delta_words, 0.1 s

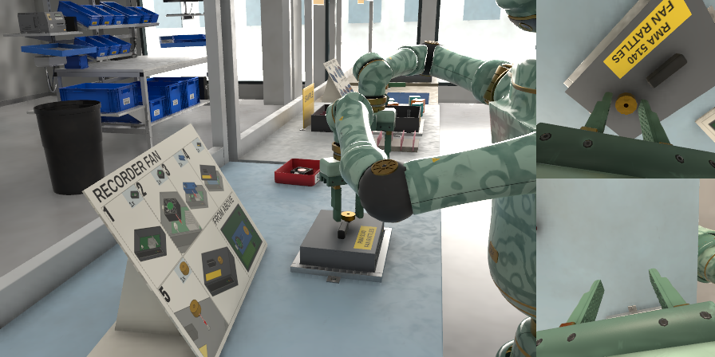R 243 346 1243, 1 100 0, 95 -1 -30, 68. L 155 402 1014, 0 100 1, -96 1 -30, 40. Camera 1350, -1 30 95, 100 3 0

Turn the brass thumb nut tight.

R right 0 L up 1 ccw 26 tipright 1
